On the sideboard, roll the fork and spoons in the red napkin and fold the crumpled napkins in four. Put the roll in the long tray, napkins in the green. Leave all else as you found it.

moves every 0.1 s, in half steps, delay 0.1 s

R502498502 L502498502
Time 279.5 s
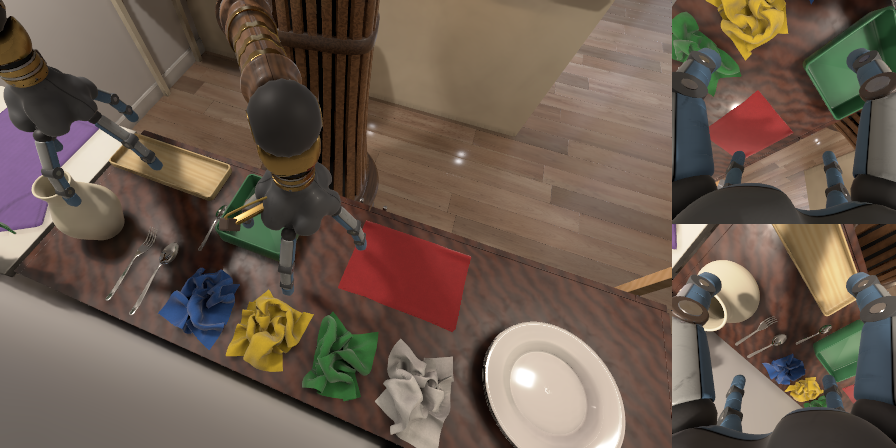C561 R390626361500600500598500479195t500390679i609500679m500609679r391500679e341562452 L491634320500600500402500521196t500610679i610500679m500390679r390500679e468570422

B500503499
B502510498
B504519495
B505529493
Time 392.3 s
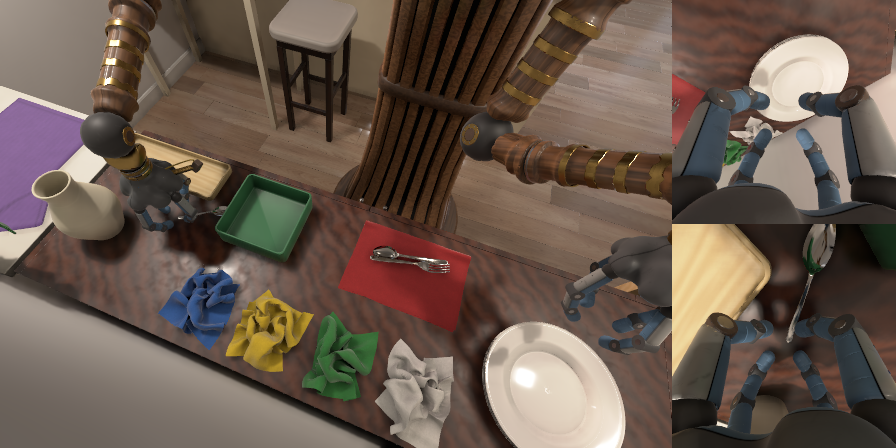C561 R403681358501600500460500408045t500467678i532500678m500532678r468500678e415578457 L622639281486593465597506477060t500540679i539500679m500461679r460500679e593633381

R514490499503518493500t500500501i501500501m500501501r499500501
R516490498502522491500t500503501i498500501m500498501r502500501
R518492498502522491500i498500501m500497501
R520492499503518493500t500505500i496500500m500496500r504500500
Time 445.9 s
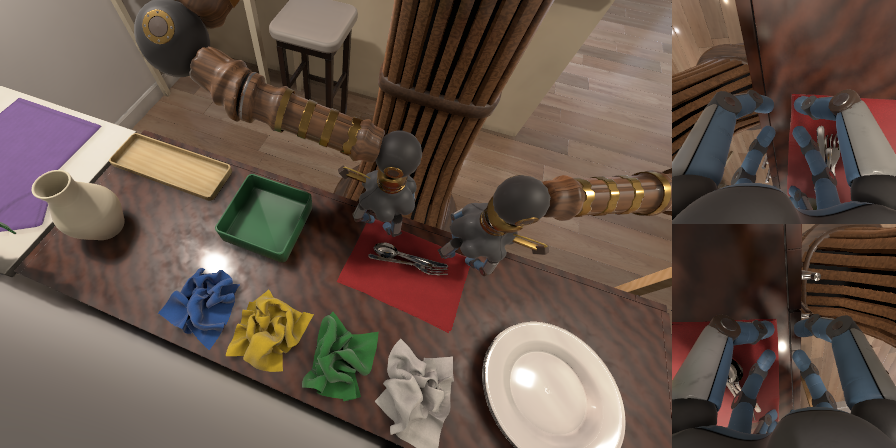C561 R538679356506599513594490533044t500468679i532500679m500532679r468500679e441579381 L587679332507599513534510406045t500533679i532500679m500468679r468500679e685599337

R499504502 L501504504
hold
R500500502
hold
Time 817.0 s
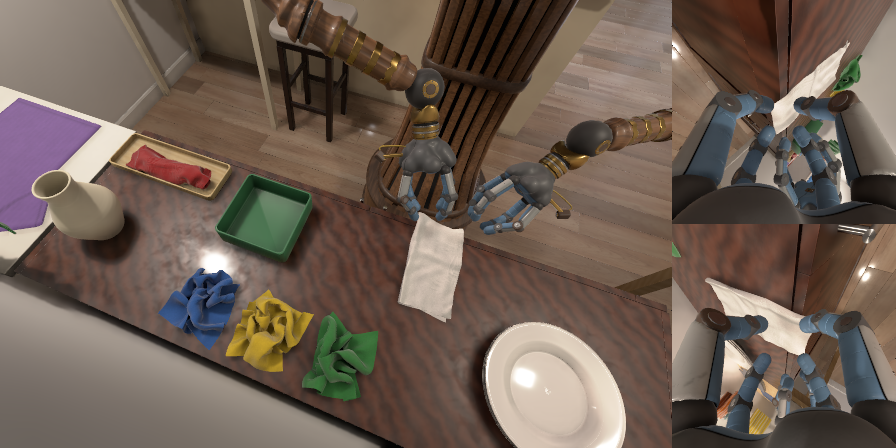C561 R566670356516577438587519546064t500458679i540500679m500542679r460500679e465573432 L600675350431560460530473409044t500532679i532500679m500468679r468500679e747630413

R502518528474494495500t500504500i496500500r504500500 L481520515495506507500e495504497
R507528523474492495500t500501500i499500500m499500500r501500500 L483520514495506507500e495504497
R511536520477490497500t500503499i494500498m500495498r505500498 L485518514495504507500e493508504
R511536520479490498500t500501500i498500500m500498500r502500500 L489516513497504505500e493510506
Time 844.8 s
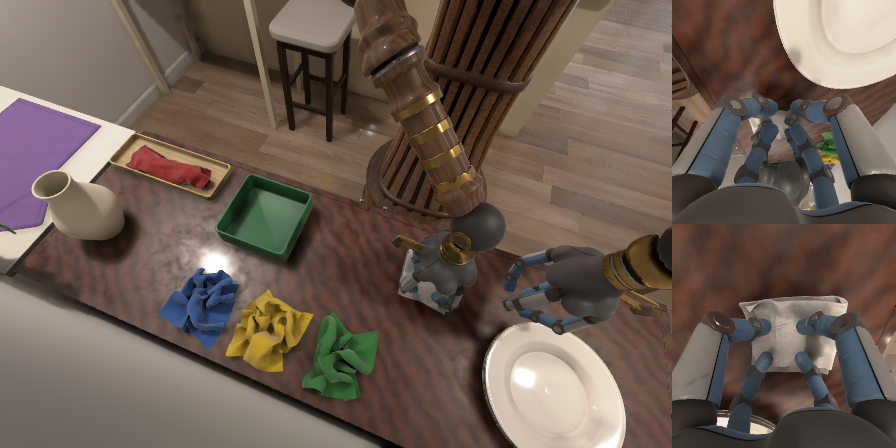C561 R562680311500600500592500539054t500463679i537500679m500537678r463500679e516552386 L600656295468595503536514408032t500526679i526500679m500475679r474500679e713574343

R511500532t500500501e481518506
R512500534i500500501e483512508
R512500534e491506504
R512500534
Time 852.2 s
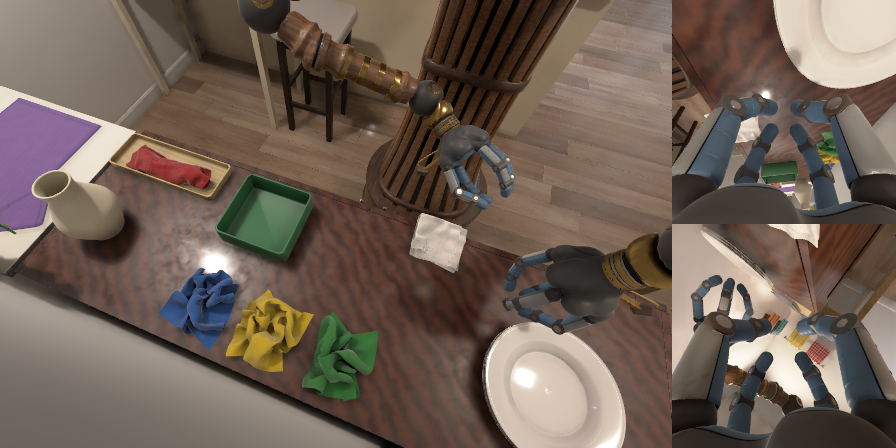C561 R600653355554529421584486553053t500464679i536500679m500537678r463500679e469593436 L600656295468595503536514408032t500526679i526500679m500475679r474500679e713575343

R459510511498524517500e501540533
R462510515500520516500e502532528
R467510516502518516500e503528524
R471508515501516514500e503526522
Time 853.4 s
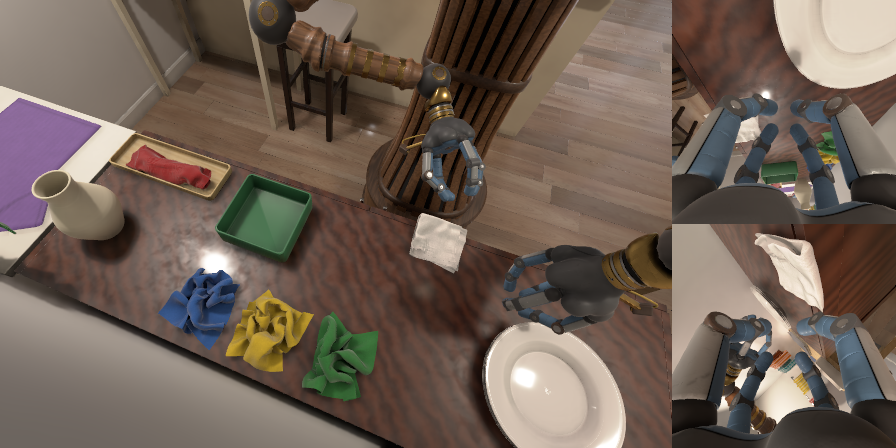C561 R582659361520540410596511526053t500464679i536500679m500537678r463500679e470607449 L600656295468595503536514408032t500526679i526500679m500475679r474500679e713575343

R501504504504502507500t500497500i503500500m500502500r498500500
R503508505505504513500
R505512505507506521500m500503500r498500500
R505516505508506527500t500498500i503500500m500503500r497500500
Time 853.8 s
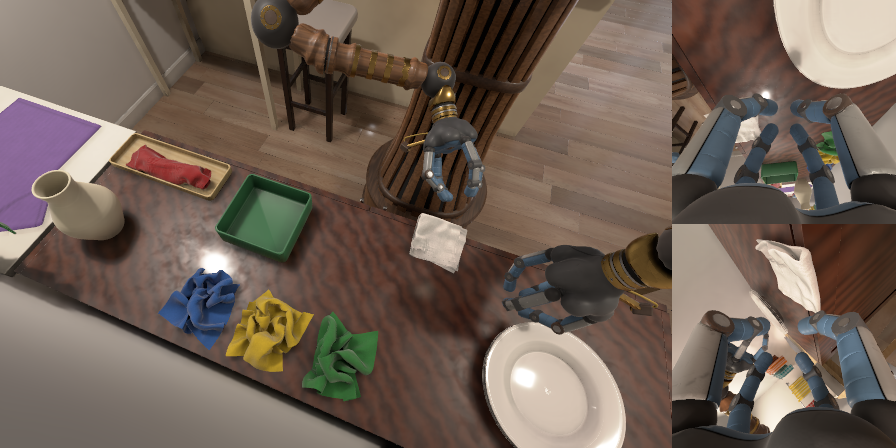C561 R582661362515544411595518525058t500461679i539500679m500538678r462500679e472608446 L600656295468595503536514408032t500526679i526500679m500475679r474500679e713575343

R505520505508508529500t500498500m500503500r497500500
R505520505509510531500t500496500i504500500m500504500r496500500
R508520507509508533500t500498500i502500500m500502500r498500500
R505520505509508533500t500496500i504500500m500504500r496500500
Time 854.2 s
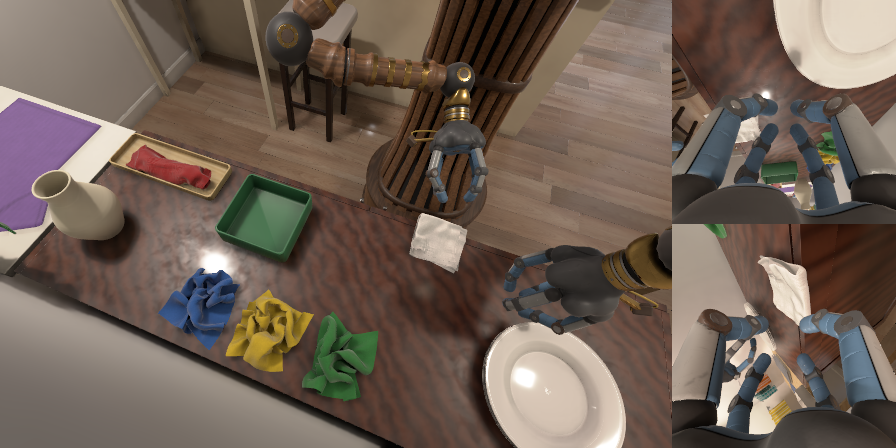C561 R583665362501551414591535522063t500458679i541500679m500541678r459500679e480611435 L600656295468595503536514408032t500526679i526500679m500475679r474500679e713575343

R503522503511510530500t500498500
R504522501510510528500t500496500i505500500m500505500r495500500
R502524500510510525500t500498500i502500500m500502500r498500500
R496532491509514512500t500495500i505500500m500505500r495500500
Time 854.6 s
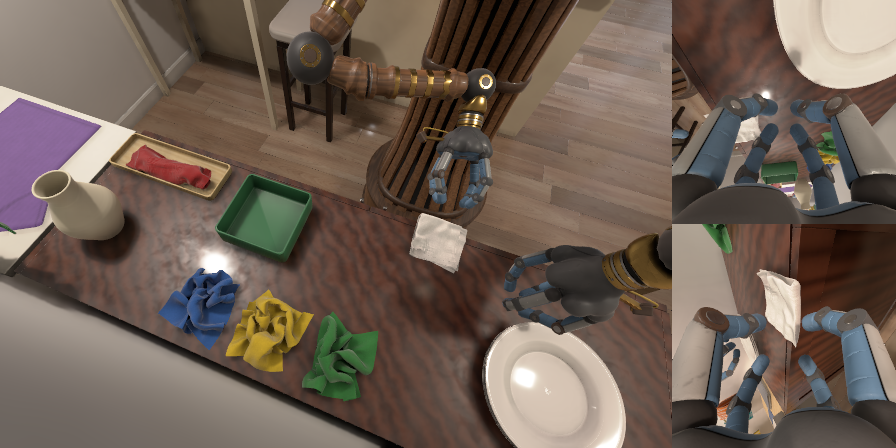C561 R583670363484556419582554520071t500455679i545500679m500546679r455500679e492617426 L600656295468595503536514408032t500526679i526500679m500475679r474500679e713575343

R492538481509516502500t500498500i502500500m500502500r498500500
R488536476506514499500t500495500i505500500m500505500r495500500
R488528472503512497500
R488518474
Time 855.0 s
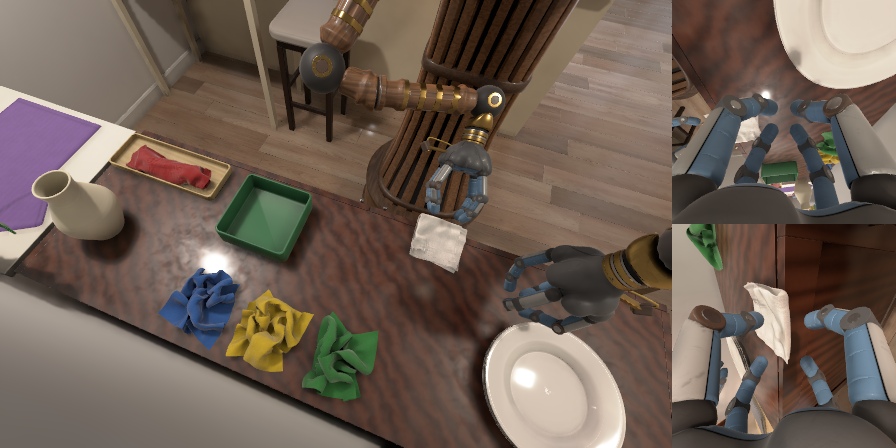C561 R581679358471560425581557514081t500449679i550500679m500550679r450500679e499622425 L600656295468595503536514408032t500526679i526500679m500475679r474500679e713575343

R488508476502502500500
R488504476
R488502476
R489502480
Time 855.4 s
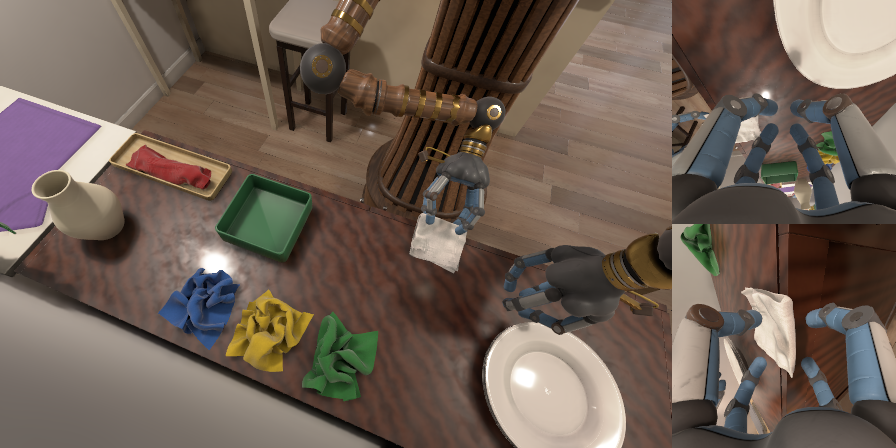C561 R579681353470561427581556513085t500448679i552500679m500552679r448500679e500622424 L600656295468595503536514408032t500526679i526500679m500475679r474500679e713575343

R490502484
R493500489
R497498495t500503500i497500500m500498500r503500500
R498498498t500504499i496500499m500497499r504500499
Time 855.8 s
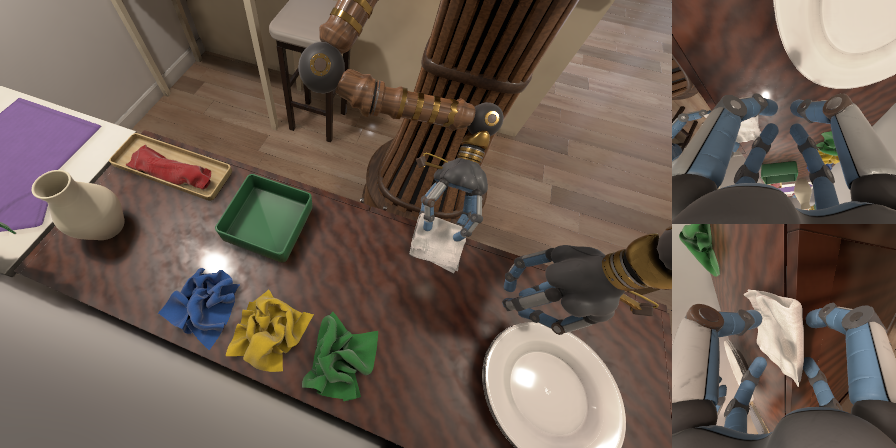C561 R577682348470561427582556513085t500448679i552500679m500552679r448500679e499621424 L600656295468595503536514408032t500526679i526500679m500475679r474500679e713575343

R498498502t500507498i492500498m500492498r509500498
R499498504t500503500i497500500m500496500r503500500
Rt500503501i497500501m500497501r503500501
R499500504t500502501i498500501m500498501r502500501
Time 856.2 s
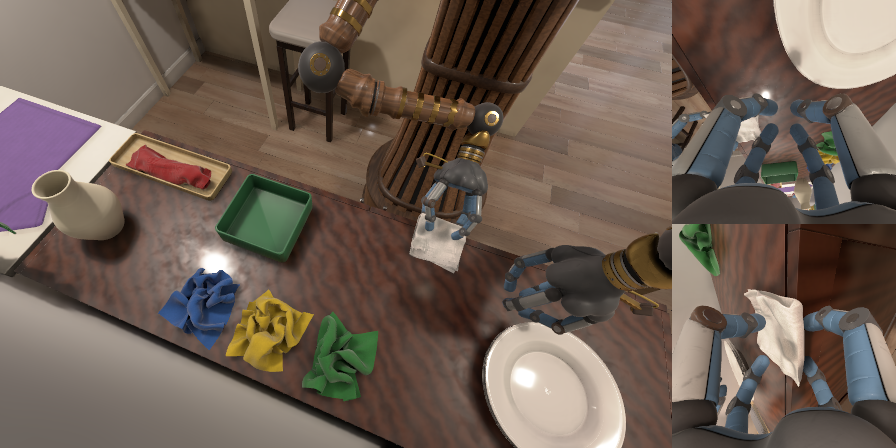C561 R577682348470561426582556513074t500454678i546500678m500548678r454500678e499621424 L600656295468595503536514408032t500526679i526500679m500475679r474500679e713575343

R499500504t500505500i496500500m500496500r504500500
Ri496500500m500495500r504500500
R501498504t500505500i495500500r505500500
R501498504m500495500
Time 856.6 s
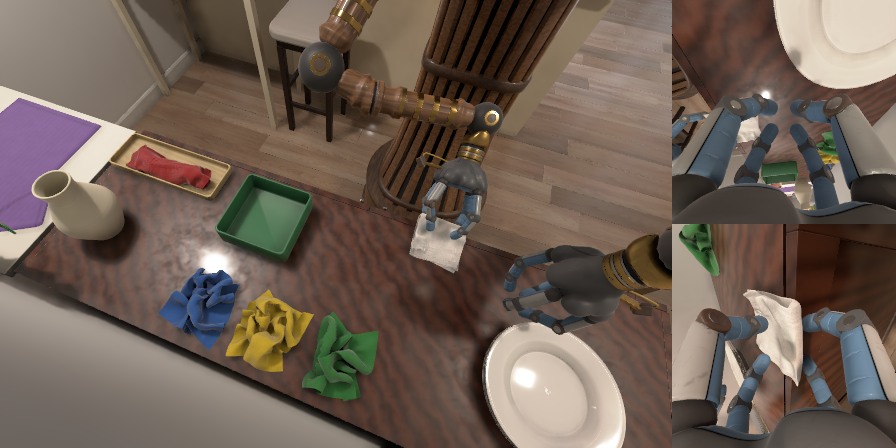C561 R577682349470561427582556513067t500458679i543501679m501545679r458500679e499621424 L600656295468595503536514408032t500526679i526500679m500475679r474500679e713575343

R501498504t500505500i495499500m500495500r505500500
R499500504i495499500m499495500r504500500
R499500504t500505500i495500500m499495500r505500500
R501498504i495500500m500495500r504500500
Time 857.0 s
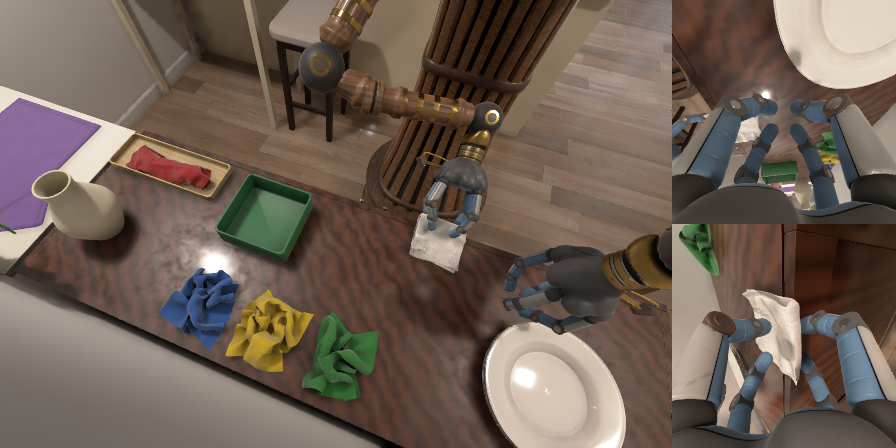C561 R577682349470561427582556513056t500464679i539500679m500540679r463500679e499622424 L600656295468595503536514408032t500526679i526500679m500475679r474500679e713575343

R501498504t500505500i494500500m500495500r505500500
Ri494500500m500494500r504500500
R499500504t500505500i494500500m500494500r505500500
R499498504i494500499m500494499r504500500
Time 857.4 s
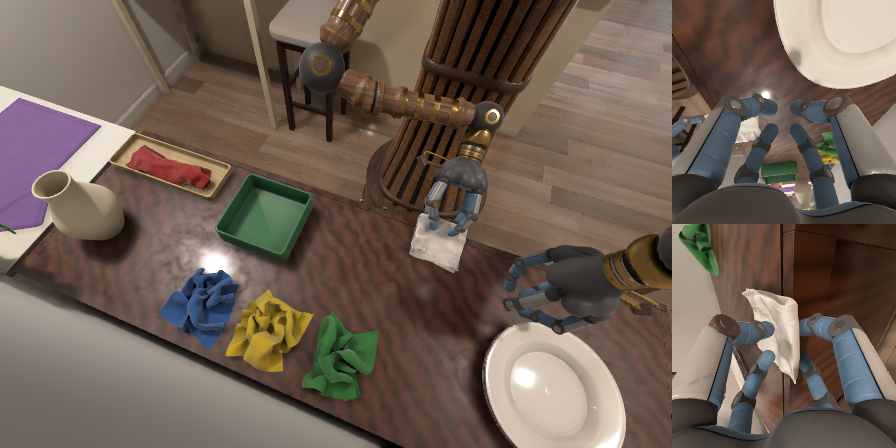C561 R578682350470561427582556513046t500469679i534501680m500535679r468500679e499622424 L600656295468595503536514408032t500526679i526500679m500475679r474500679e713575343

R499498504t500505500i493499499m500494499r505500500
Rm499494499r504500500
R501500504t500505500i494499500m499495500r505500500
Ri494500499m500495500r505500500
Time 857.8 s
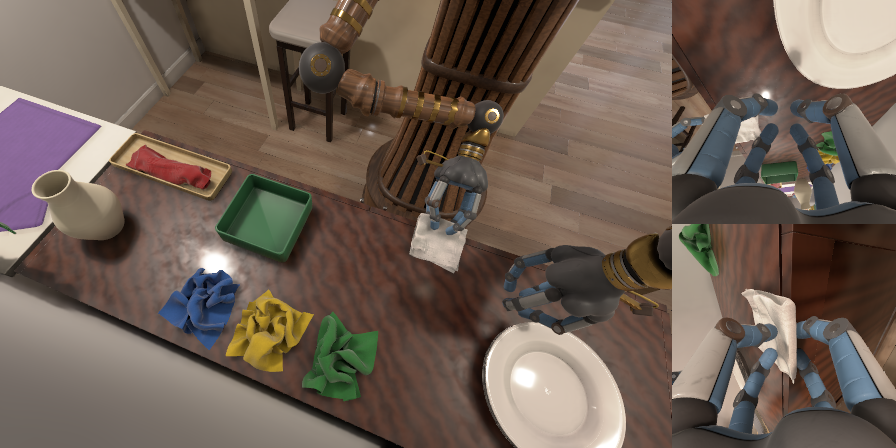C561 R578682350470561427582556513034t500475679i528500679m500528679r473500679e499622424 L600656295468595503536514408032t500526679i526500679m500475679r474500679e713575343

Rm500495500
R498498502t500503499i493500497m500495498r505500498
Rt500501500i497499500m499496500r501500500
Rt500499500i499499500m499497499
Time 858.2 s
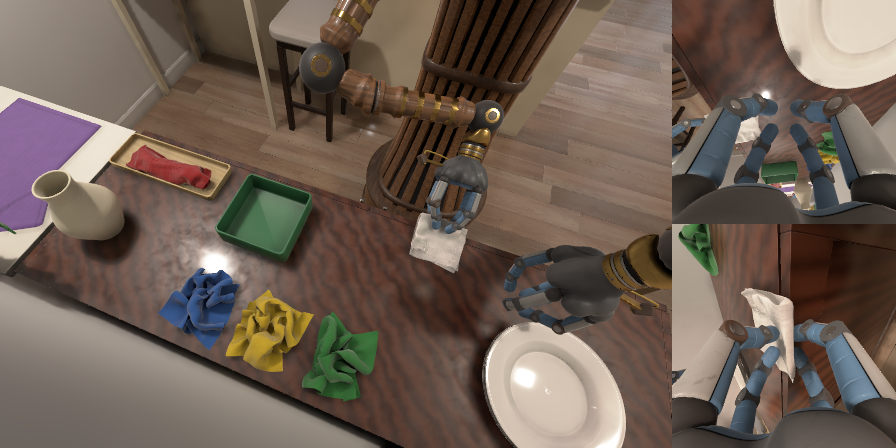C561 R578682351470561427582556513026t500478678i523501678m501524679r479500678e499622424 L600656295468595503536514408032t500526679i526500679m500475679r474500679e713575343

Rm499498500
Rt500502500i497499500m499496499r503500500
Rt500505500i495499500m499494500r505500500
Rr506500500
Rt500505500i494500499m500493499r506500499
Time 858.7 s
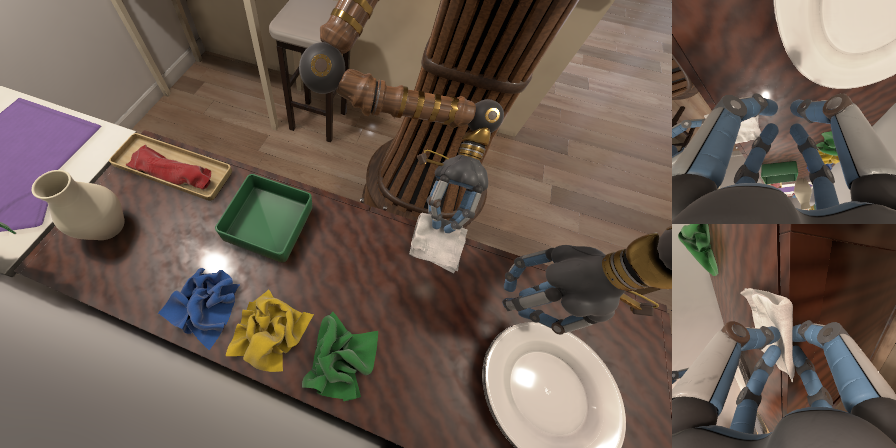C561 R578682351470561427582556514022t500481679i521500680m500522680r481500679e499622425 L600656295468595503536514408032t500526679i526500679m500475679r474500679e713575343

Rt500505500i493500499m500492498r506500499
Rt500505500m500492498r506500499
Rt500505500i493500499m499492499r505500500
Rt500505500i492499499m499493499r505500500
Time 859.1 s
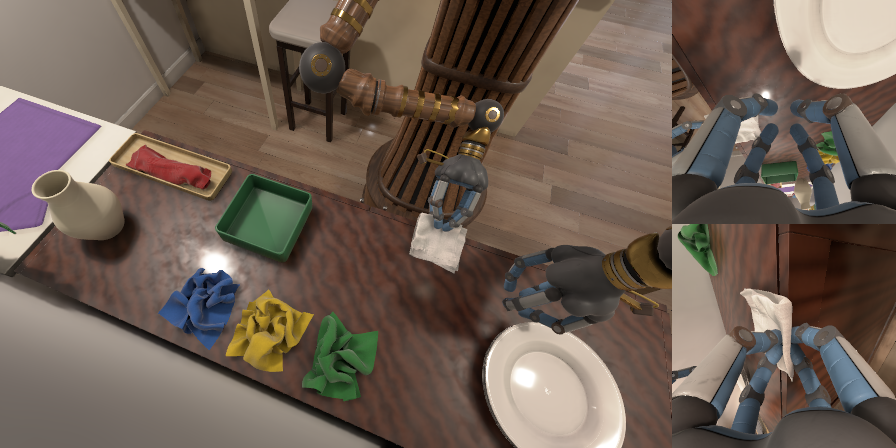C561 R578682351470561427582556514012t500486679i518501680m501518680r487500679e499622425 L600656295468595503536514408032t500526679i526500679m500475679r474500679e713575343

Rt500505500i492499499m499492499r505500500
Rt500506499i491499498m498491498r506500500
Rt500508499i489499498m498490498r508500501 L498498502
Rt500509499i490499498m498488499r510500499
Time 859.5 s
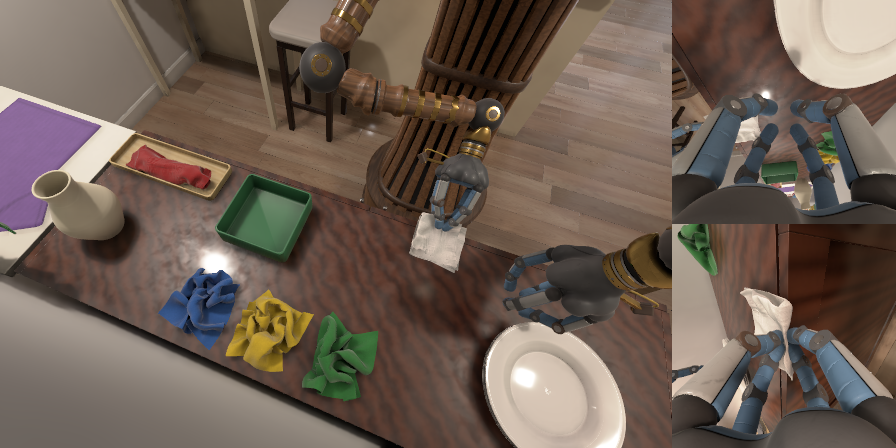C561 R579682352470561427582556514007t500489681i516501682m502515682r489500682e499622425 L600656295468595502536514408032t500526679i526500679m500475679r474500679e713575343

Rt500510498i491499496m498491496
Rt500511494i484498493m497485492r515500493
Rt500514491i478497490m496480489r520500490
Rt500515491i475497489m496476489r523499489
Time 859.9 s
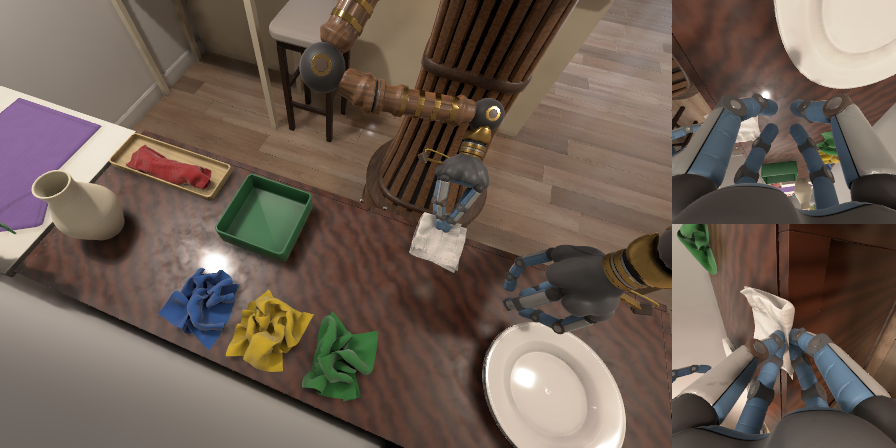C561 R579682352471561427582556514004t500490682i515503684m504514683r490501684e499622425 L600656295468595503536514408032t500526679i526500679m500475679r474500679e713575343

Rm496477489
hold
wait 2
R495496495
R495490497498500500500
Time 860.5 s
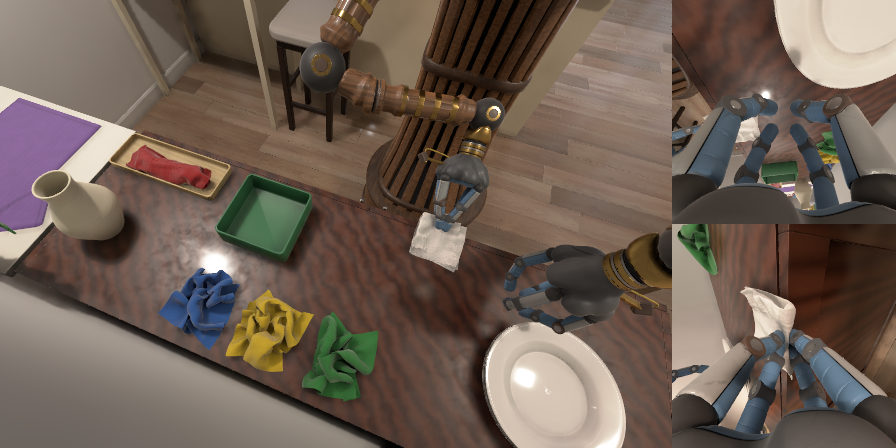C561 R579682352471562427582556514004t500490682i514504685m504513684r490500683e499622425 L600656295468595503536514408032t500526679i526500679m500475679r474500679e713575343

R496480501500500500500r522500489
R497472503502500500500
R496464501509500496500
R496456499515500493500t500513493i480497490m496481490r518500491
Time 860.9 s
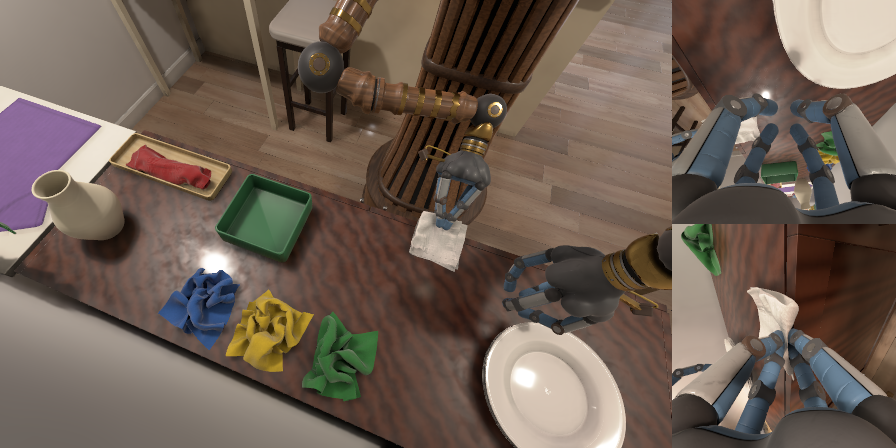C561 R578679352471562427582556515004t500490682i514503685m504513684r490500683e498621424 L600656295468595503536514408032t500526679i526500679m500475679r474500679e713575343

R493452495517500492500t500510494i484497492m496485492r514500493
R492454493517500494500
R488456492517500494500m496485493
R484456493519500492500t500511495
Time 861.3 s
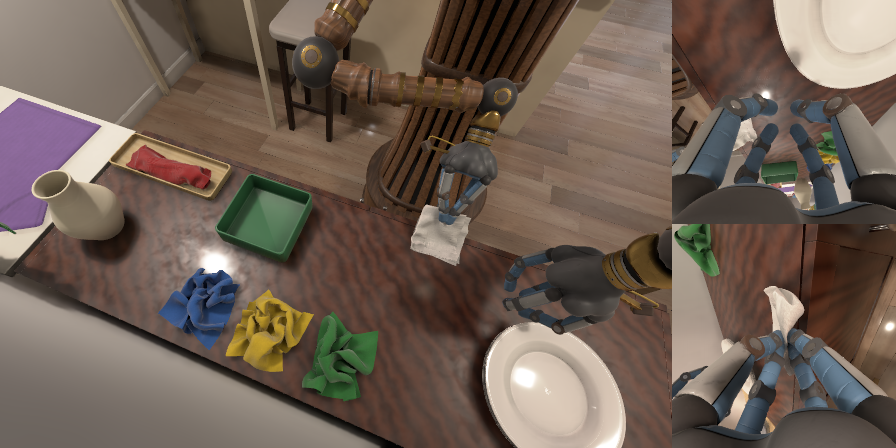C561 R577669351474573436585549521004t500490682i514503685m504514684r490500683e495618423 L600656295468595503536514408032t500526679i526500679m500475679r474500679e713575343

R478454495519500492500
R474454495517500492500
R469458499517500492500
R461460500519500494500
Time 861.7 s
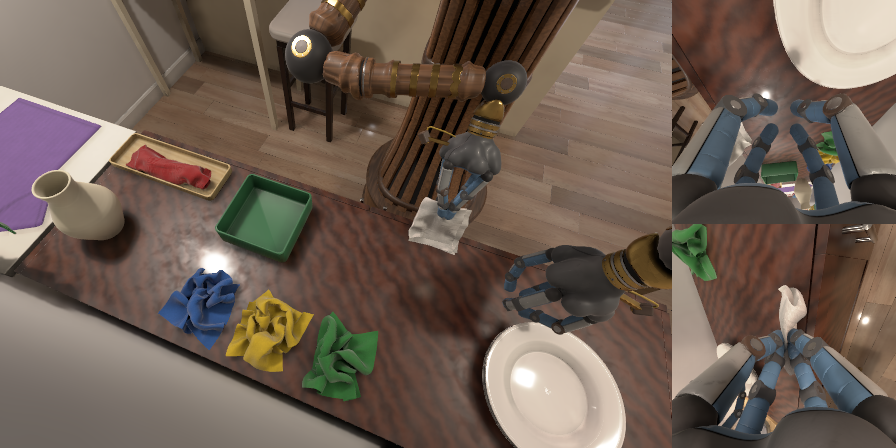C561 R573659349479582447587540528004t500490682i514503685m504514684r490500683e491613424 L600656295468595503536514408032t500526679i526500679m500475679r474500679e713575343

R457460501519500494500
R458464503517502492500
R450472507515502495500t500511494i483497492m496484492r515500493
R445478512513500495500r514500493e455458518
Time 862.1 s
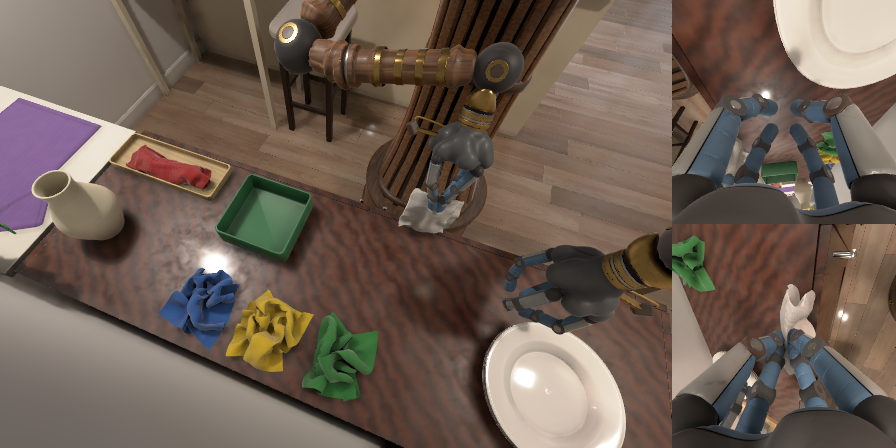C561 R564651350484590459589531532004t500490682i514503685m504514684r490500683e486609426 L600656295468595503536514408032t500526679i526500679m500475679r474500679e713575343

R441486519511500495500e444442525
R438494524509500496500r515500493e451462538
R436498525507500496500m496485493r514500494
R434500527507500496500
